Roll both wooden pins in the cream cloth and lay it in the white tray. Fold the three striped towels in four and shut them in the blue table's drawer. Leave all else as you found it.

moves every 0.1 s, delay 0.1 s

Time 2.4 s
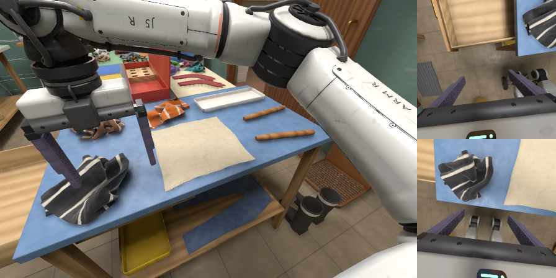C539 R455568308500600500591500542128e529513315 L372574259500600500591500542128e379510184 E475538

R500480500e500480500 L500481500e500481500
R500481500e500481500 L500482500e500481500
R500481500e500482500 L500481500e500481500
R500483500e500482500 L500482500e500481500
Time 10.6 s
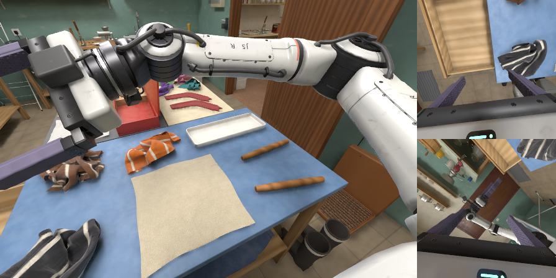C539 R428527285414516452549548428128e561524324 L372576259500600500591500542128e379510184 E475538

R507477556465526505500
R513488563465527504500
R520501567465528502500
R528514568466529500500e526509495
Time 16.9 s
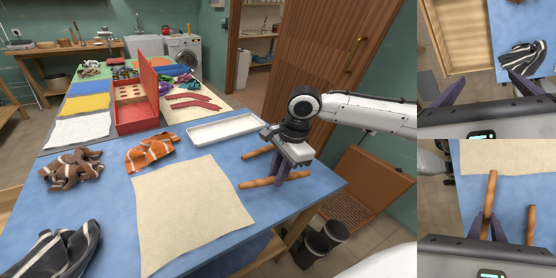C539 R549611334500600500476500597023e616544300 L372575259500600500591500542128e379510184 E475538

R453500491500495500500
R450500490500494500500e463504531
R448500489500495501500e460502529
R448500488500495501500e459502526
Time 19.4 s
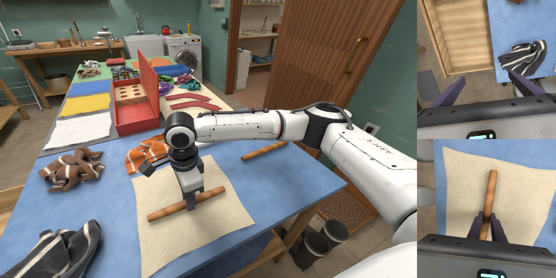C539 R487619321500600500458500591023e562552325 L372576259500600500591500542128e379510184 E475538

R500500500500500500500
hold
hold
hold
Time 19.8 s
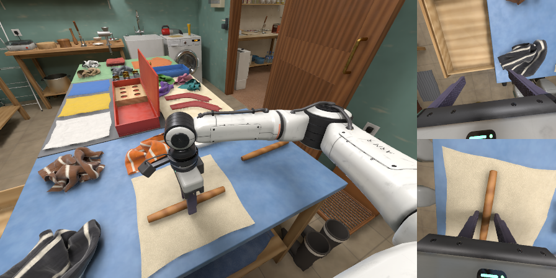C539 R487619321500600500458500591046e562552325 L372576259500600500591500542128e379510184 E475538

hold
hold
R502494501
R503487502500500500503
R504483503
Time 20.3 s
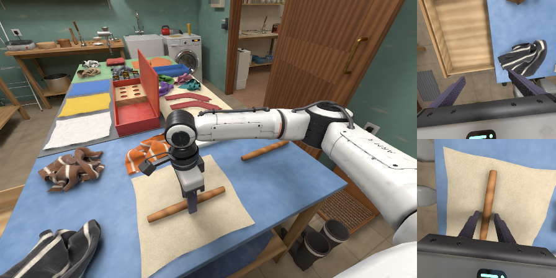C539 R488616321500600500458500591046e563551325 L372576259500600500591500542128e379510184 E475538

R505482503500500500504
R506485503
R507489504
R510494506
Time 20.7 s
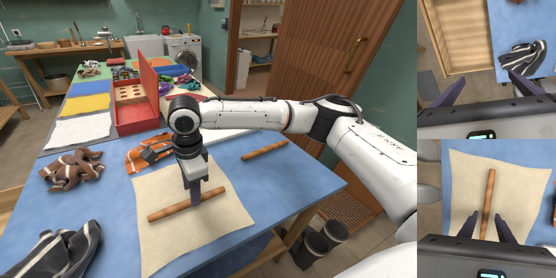C539 R490610323499600500458500591050e566548326 L372576259500600500591500542128e379510184 E475538

R513498510
R517500514
R521501517
R525501521
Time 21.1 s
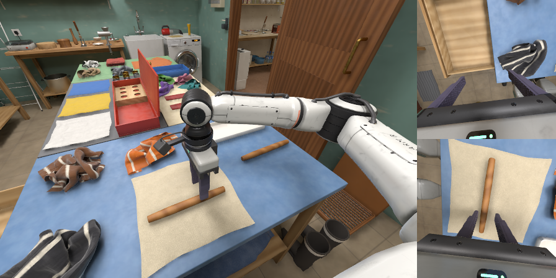C539 R498609329499600500458500591050e573548324 L372576259500600500591500542128e379510184 E475538

R528500524500499500503e523496495
R531500526e524494494
R533500528
R535500530
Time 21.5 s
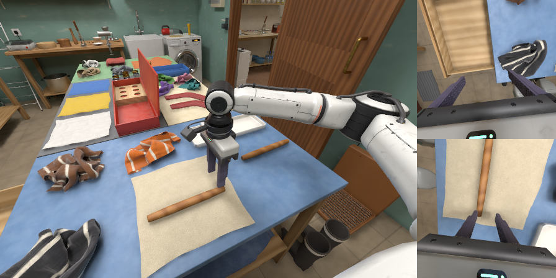C539 R511609340499600500457500590053e585546322 L372575259500600500591500542128e379510184 E475538

R537500532500499499500
R538500533
R538500532
R537500532
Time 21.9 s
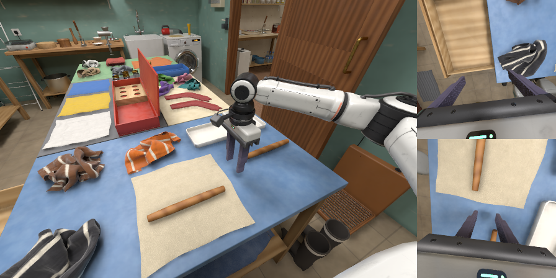C539 R528609355500600499456500590053e593545318 L372575259500600500591500542128e379510184 E475538

R537500532
R535500530501499500500e510495495
R533500528
R531499527
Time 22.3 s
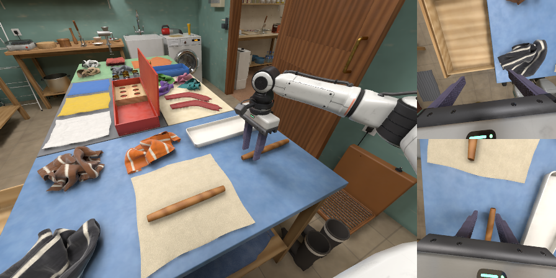C539 R544608368499600500455500589053e598544315 L372575259500600500591500542128e379510184 E475538

R529500524500500499503
R525501521
R521500518
R516500513501500500500
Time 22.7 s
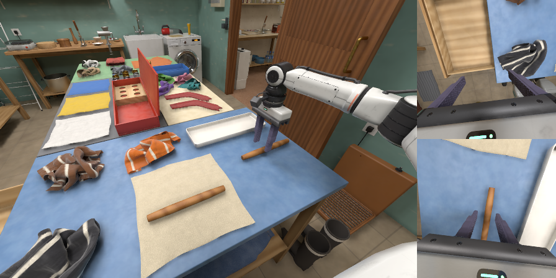C539 R555608378500600499455501589054e597544316 L372575259500600500591500542128e379510184 E475538

R512501509
R509505506
R506510504500500500496
R504516503
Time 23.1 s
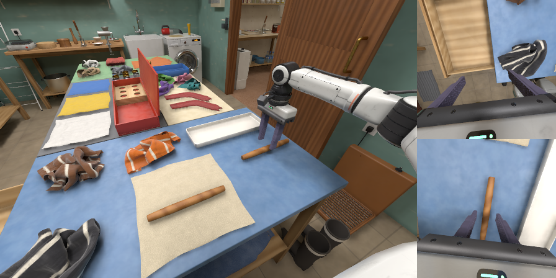C539 R559610380500600500455500589056e597544316 L372575259500600500591500542128e379510184 E475538

R503519502500500500494
R502518502
R502514502
R501508501
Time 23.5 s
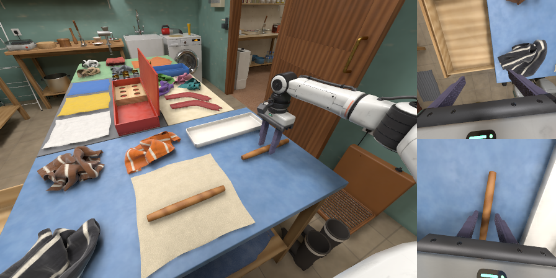C539 R561617381500600499455500589050e597547316 L372575259500600500591500542128e379510184 E475538

hold
hold
R500500500501500500460
R500500500500500500460
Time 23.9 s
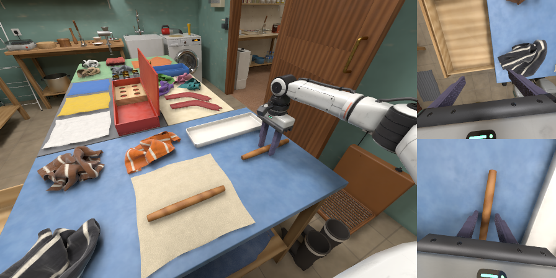C539 R561619382500600500455500589050e597548316 L372575259500600500591500542128e379510184 E475538

R501500500500500500460
R500499500
hold
R500500500500500500465
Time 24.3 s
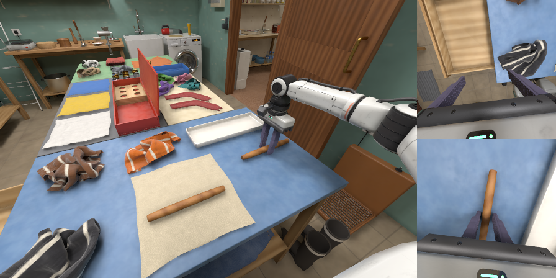C539 R561619381500600500455500589023e597548316 L372575259500600500591500542128e379510184 E475538

hold
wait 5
R499494498
R497488496
R495482495e502490500
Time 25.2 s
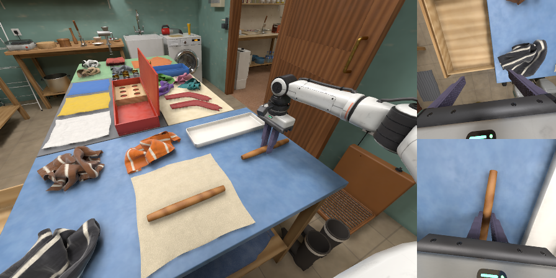C539 R561618381500600500455500589023e597547315 L372575259500600500591500542128e379510184 E475538

R494481494
R493483492
R492489491
R490494489
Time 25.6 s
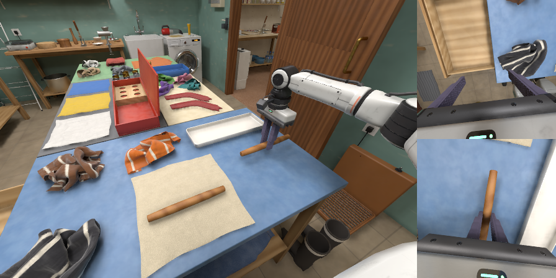C539 R558610378500600500455499589023e599544315 L372575259500600500591500542128e379510184 E475538

R487498485
R482500480
R478500476
R474500473
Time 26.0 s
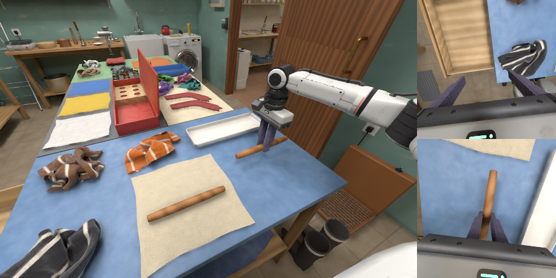C539 R552609372500600500455499589023e600544314 L372575259500600500591500542128e379510184 E475538

R471500469499501500500
R468500466
R465500464
R464500462e490500506
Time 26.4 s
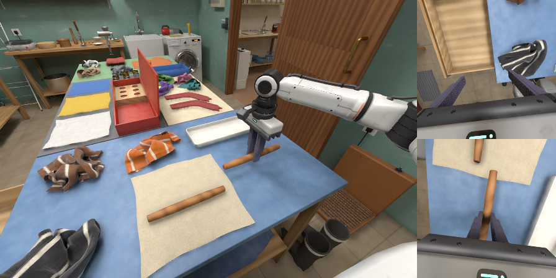C539 R539609358500600500456500590023e600545314 L372575259500600500591500542128e379510184 E475538

R464500461e486499508
R463500462499501500500e482500510
R463500462e478502511
R464500463e476502511
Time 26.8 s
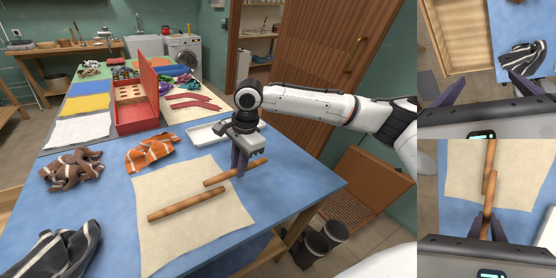C539 R521609339501600500457500590023e591546319 L372576259500600500591500542128e379510184 E475538

R466500465500501501500
R468500467
R470500470
R473501474
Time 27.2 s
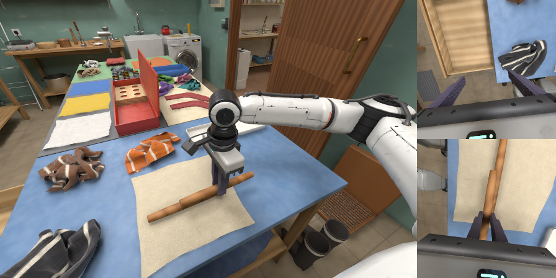C539 R506610324500600500458500591023e580547323 L372576259500600500591500542128e379510184 E475538

R477501478
R482500483
R486500488
R490503493
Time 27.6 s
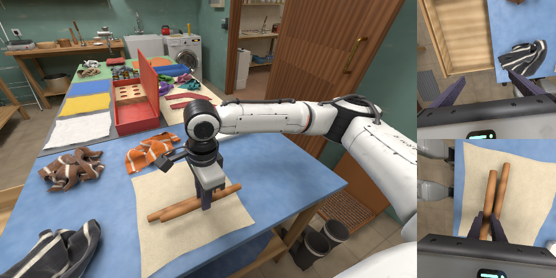C539 R497610315500600500458500591023e572548325 L372576259500600500591500542128e379510184 E475538

R493506496
R494508497
R494511497
R495513497e495504500
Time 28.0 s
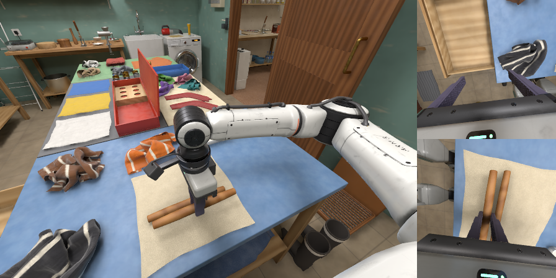C539 R493613313500600500458500591023e567550325 L372576259500600500591500542128e379510184 E475538

R496513497e496503500
R497510498
R498507498
R499504499
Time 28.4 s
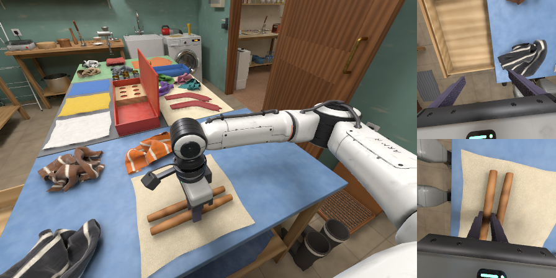C539 R492618312500600500458500591023e566552325 L372576259500600500591500542128e379510184 E475538

hold
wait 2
R500500500500500500510
R500500500500500500508
hold
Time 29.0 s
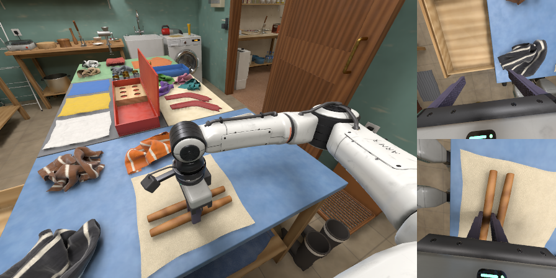C539 R491619312500600500458500591023e566552325 L372576259500600500591500542128e379510184 E475538

hold
hold
hold
hold
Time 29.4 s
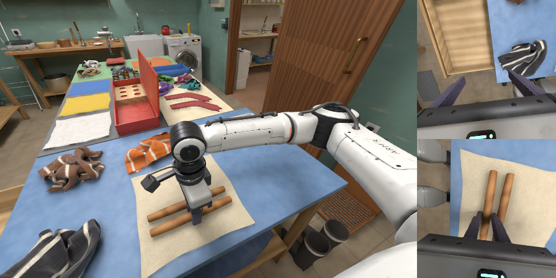C539 R491619312500600500458500591031e566552325 L372576259500600500591500542128e379510184 E475538

hold
R500496501
R501491501
R502487500
R501486500
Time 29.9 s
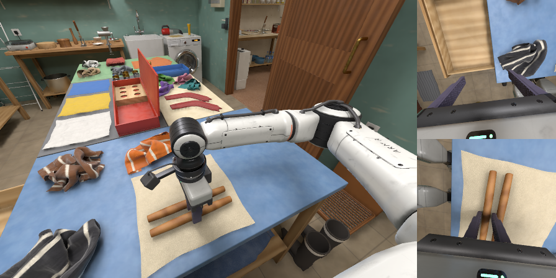C539 R492616312500600500458500591031e566551325 L372576259500600500591500542128e379510184 E475538

R501487500
R503489500500500500504
R509492499
R516494498500500500507
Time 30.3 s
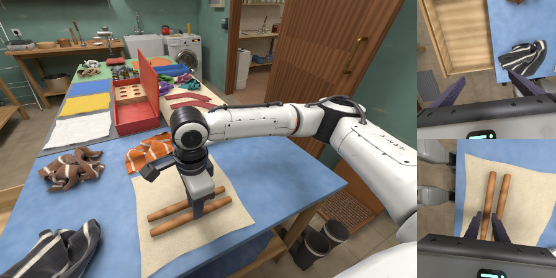C539 R494610312499600500458500591031e568548325 L372576259500600500591500542128e379510184 E475538

R526495496
R534496494500500499503
R538497493
R537497493499500500503
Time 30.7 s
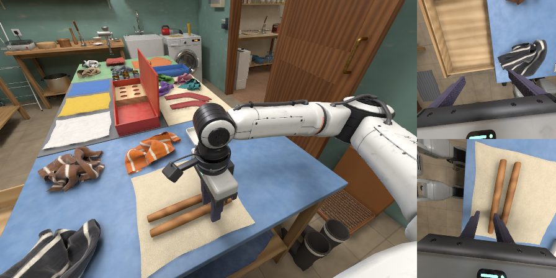C539 R506609310500600500458499591041e577548324 L372576259500600500591500542128e379510184 E475538

R531498494
R523498496
R512499498500499499500
R504500499
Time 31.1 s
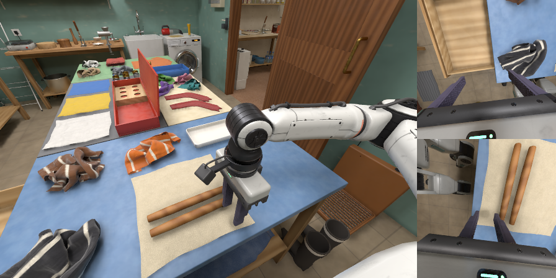C539 R518608307499600500457500590044e592547318 L372576259500600500591500542128e379510184 E475538

hold
hold
E502502
E518517
E545541
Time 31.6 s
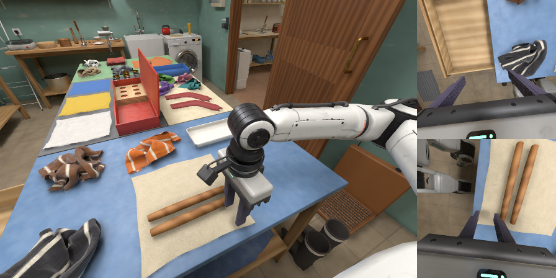C539 R519608307500600500457500590044e593547318 L372576259500600500591500542128e379510185 E475538

E568562
E574566
E556550
hold
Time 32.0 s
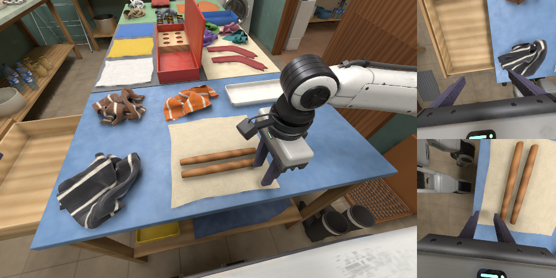C553 R539602302500600500483500598044e613541293 L385570295500600500599500517128e372505221 E491552

hold
hold
hold
hold
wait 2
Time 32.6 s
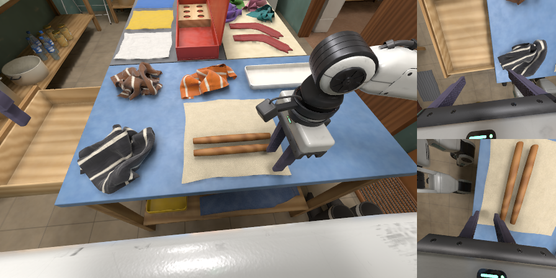C557 R544601301500600500490500599044e618540286 L390569304500600500600500509128e371504231 E495556

hold
L499501499
L497502497500499499500
L494503495501498497500
L493505494501497496500e495509489
L493507493501497496500e496508488
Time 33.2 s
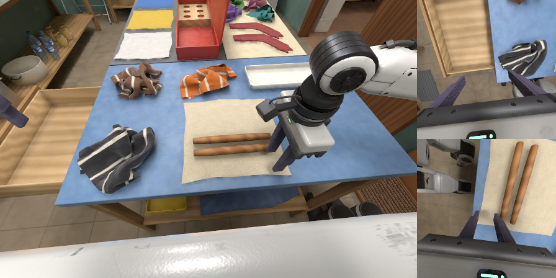C557 R544601301500600500490500599044e618540286 L388570302503600501599497512128e370507228 E495556

L494509493501497496500e494514487
L495512492501497494500e493520486
L497515492502497493500e493523486
L501517493502497492500e493528487
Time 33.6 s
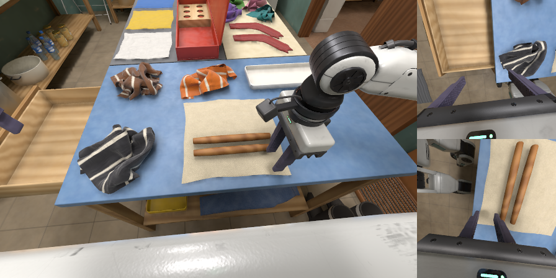C557 R544601300500600500490500599044e618540286 L386575299511599503598488516128e367515222 E495556

L506519494501498490500e494530490
L511522497501500489500e495534492
L518523500502502489500e497535498
Re499497501 L527523503502504488500e498539501
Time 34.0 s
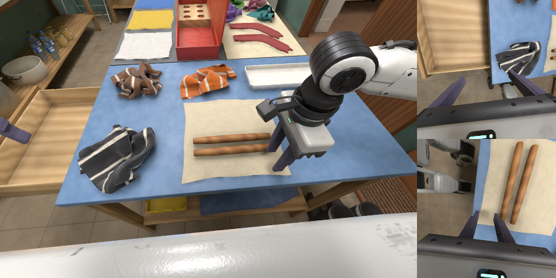C557 R544601301500600500490500599044e618541286 L390584297527596506595473517128e365531218 E495556

L534521507503506487500e501542508
L542519511503508488500e503539514
L550518513503510488500e506539521
L557511516504513488500e509537528
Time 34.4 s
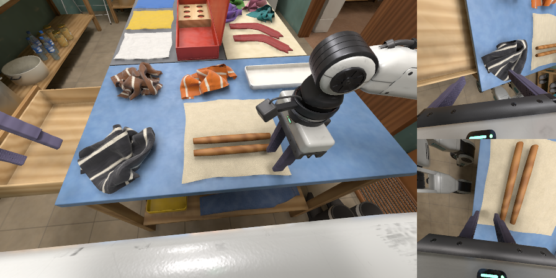C557 R544601301500600500490500599044e618539286 L403592300543590507590457508128e365544222 E495556

L562506516505516490500e512533534
L566501515506518491500e515527539
L570496513506520493500e518521544
L571492509507521495500e522514548
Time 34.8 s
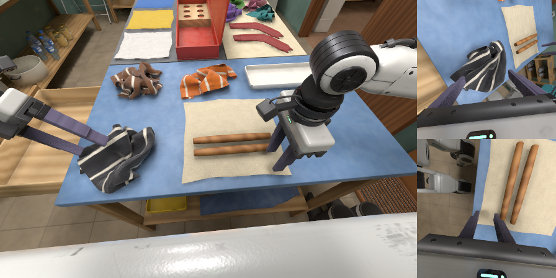C557 R544601300500600500490500599044e618539286 L435595308559581499579442480128e373561243 E495556

L570489505507522497500e524507549
L567487500508523499500e526500549
L563486496509523501500e528493548
L558487492509523503500e530486546
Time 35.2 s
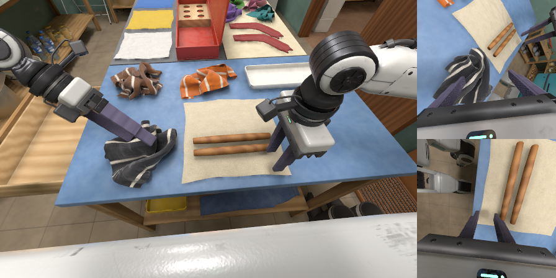C557 R544601300500600500490500599044e618539286 L462591309559580488567444452128e381563260 E495556

L552489489510522506500e531480543
L545492487510522507500e531476538
L537494485510521508500e531473533
L530497486510519510500e532472529
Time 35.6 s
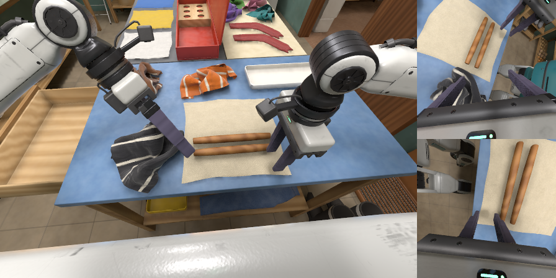C557 R544601301500600500490500599044e618539286 L485587305545587481549458424128e395554279 E495556

R500500500 L524500487510517511500e530470524
L518501489510516511500e527468519
L513502491509514510500e527470515
L509503493508512510500e525474512
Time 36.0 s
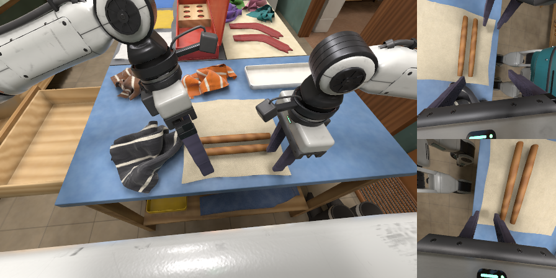C557 R544601301500600500490500599044e618539286 L496586299525596486531478407128e409541291 E495556

L505503495508511510500e521474508
L503503496507509509500e520479506
L501503498506507507500e517484504
L500502499505506506500e512484502
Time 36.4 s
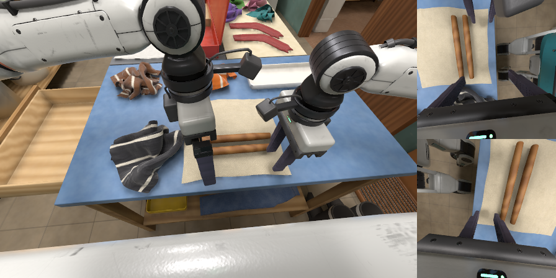C557 R544601301500600500490500599044e618539286 L499588296508600495516493402128e420530295 E495556

L500502499503504504500
L500501500502502503500
hold
hold
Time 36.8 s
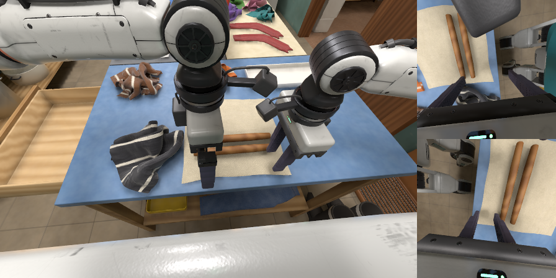C557 R544601301500600500490500599044e618539286 L499588296500600500510500401128e424525296 E495556

hold
R500503500500500500497 L500507499500500500480
R500507500500500500493 L500514499500500500460
R500510500 L500520500500500500460
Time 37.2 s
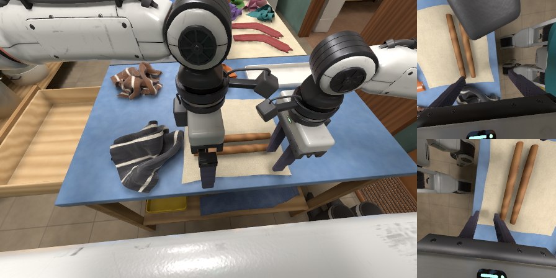C557 R544602301500600500490500599040e618540286 L499591296500600500510500401128e424527296 E495556

R500511500500500500497 L500524500500500500460e500511501
R500512499 L499526500500500500462e499511500
R501513499500500500496e501506498 L500527500500500500460e499512500
R501512499 L500525500
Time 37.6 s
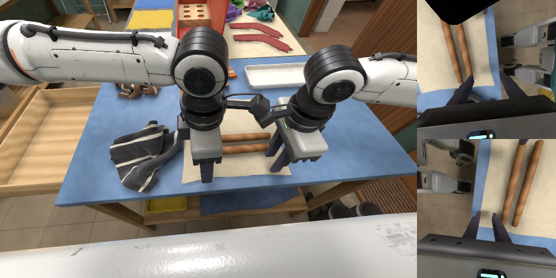C557 R544606300500600500490500599030e618541285 L499600296500600500510500401056e424530296 E495556

R500511500500500500496 L500524500500500500479
R500510499 L500521500
R500507500 L500514500
L500507499
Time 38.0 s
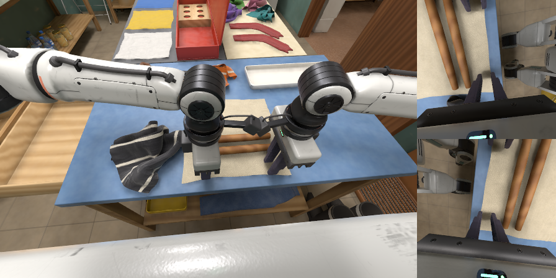C557 R544611300500600500490500599026e618544285 L499610296499600500510500401026e425536296 E495556

hold
L500500500
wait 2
R500501500 L500501500
R500503500 L500503500
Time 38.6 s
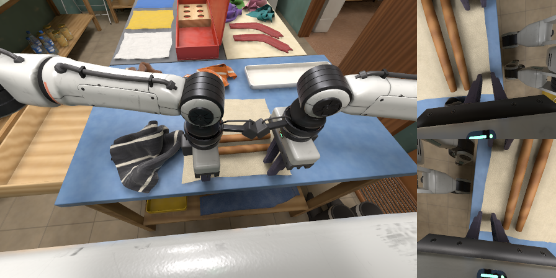C557 R544612300500600500490500599026e618544285 L499612296500600500510500401026e425537296 E495556

R500504500 L500503500
R500503500 L500503501
hold
L500501500
hold
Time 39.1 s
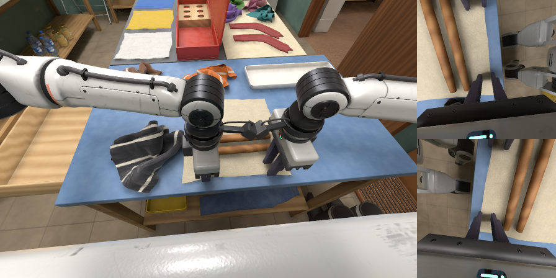C557 R544614300500600500490500599026e618545285 L499613296500600500510500401026e425538296 E495556

hold
R500502500 L500502500
R500502500500500500497 L500502500500500500497
hold
R500502500500500500497
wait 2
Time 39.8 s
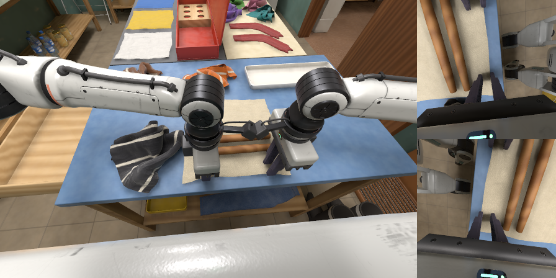C557 R544613300500600500490500599023e618545285 L499613296500600500510500401023e425538296 E495556

hold
hold
R500502501
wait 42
R500502500500500500496 L500502501500500500496
R500502501
hold
